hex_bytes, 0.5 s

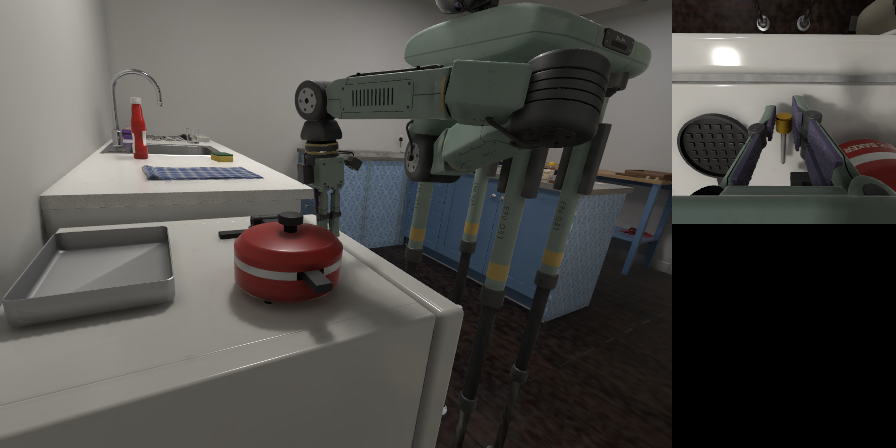R -7 204 643, 10 99 5, 48 0 -88, 20. Base. Camera 1094, 2 29 96, 100 -8 0

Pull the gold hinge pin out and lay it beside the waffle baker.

7D47F78BA7FE819801E15800800800
